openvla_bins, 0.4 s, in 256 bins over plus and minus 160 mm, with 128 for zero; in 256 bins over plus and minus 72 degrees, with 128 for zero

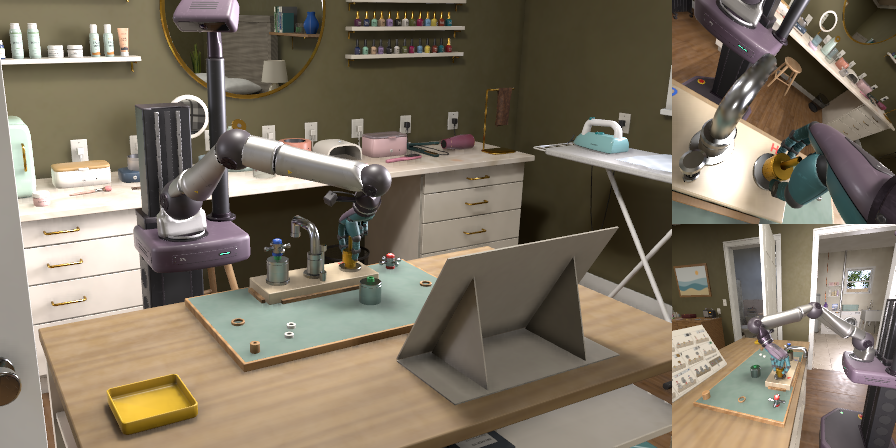R 37 72 1829, 2 96 27, -37 -25 90, 33, tips 15 21 124, 22 69 125, 5 67 125, -10 42 56, -22 42 51. Base. Camera 674, 1 -96 -28

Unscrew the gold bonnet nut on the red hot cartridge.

128 128 128 129 178 143 130 129 124 128 129 135 128 129 135 128 128 127 134 128 126 133 128 128 128
